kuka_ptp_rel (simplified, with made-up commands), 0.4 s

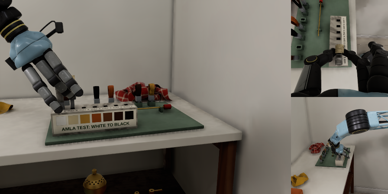R joints -26 82 -58 105 -128 -29 -32, 605 -342 123, -17 -58 -80, -96 27 1, 12, tips 0 -20 175, 30 95 176, 0 15 178, -30 94 177. Torso joints 708. Camera -51 -203 246, 85 -49 -22, -50 -87 0

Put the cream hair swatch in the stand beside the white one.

PTP_REL {A1 0.25, A2 0.78, A3 0.51, A4 -0.51, A5 0.42, A6 0.33, A7 0.23}
GRIP(0.1)
